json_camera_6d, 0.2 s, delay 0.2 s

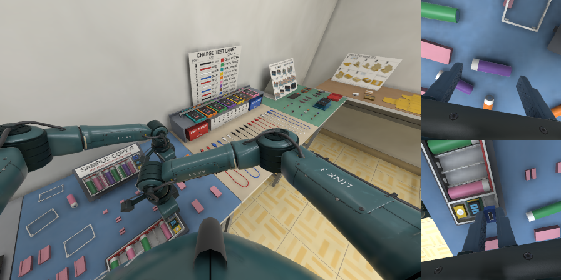R -140 245 479, 0 75 66, -64 -51 57, 15. L -194 121 645, 0 75 66, -71 -46 52, 80. Base. Head 0 41. Camera 565, 0 -75 -66
{"right": {"position": [-0.140, 0.245, 0.479], "rotation": [-0.766, 0.427, -0.480, -0.643, -0.507, 0.574], "gripper": 0.015}, "left": {"position": [-0.194, 0.121, 0.645], "rotation": [-0.700, 0.475, -0.533, -0.714, -0.464, 0.524], "gripper": 0.080}, "base": [0.000, 0.000, 0.000], "head": [0.000, 0.721]}

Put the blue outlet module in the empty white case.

{"right": {"position": [-0.144, 0.252, 0.483], "rotation": [-0.764, 0.426, -0.484, -0.645, -0.509, 0.570], "gripper": 0.013}, "left": {"position": [-0.193, 0.122, 0.645], "rotation": [-0.700, 0.476, -0.533, -0.714, -0.467, 0.522], "gripper": 0.080}, "base": [0.000, 0.000, 0.000], "head": [-0.002, 0.720]}
